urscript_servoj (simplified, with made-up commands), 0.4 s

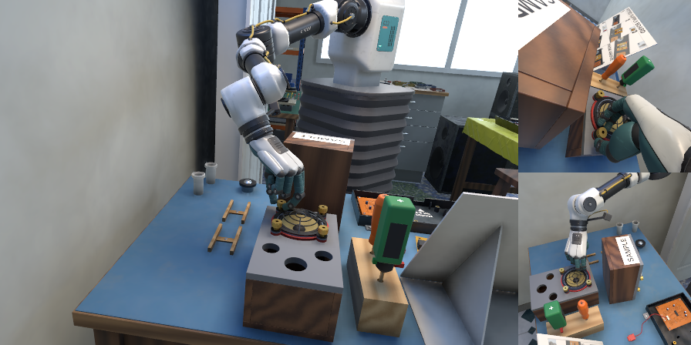R joints -4 72 67 105 -55 -56, 365 -632 138, 0 0 -100, 93 38 0, 19, tips 15 30 124, 24 64 125, 6 63 125, -9 40 66, -21 39 59. Torso joints 440. Base. Camera 878 -1057 456, -76 54 -36, 55 83 7
servoj([-0.0633, 1.2560, 1.1764, 1.8337, -0.9605, -0.9811])
rq_move(206)
set_thumb([0.015, 0.030, 0.124])
set_index([0.024, 0.064, 0.125])
set_middle([0.006, 0.063, 0.125])
set_ring([-0.009, 0.040, 0.066])
set_little([-0.021, 0.039, 0.059])
set_torso([0.440])
set_base([0.000, 0.000, 0.0000])

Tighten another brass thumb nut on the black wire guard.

servoj([0.1488, 1.1622, 1.0072, 1.7649, -1.1969, -1.2100])
rq_move(204)
set_middle([0.006, 0.064, 0.125])
set_ring([-0.010, 0.040, 0.066])
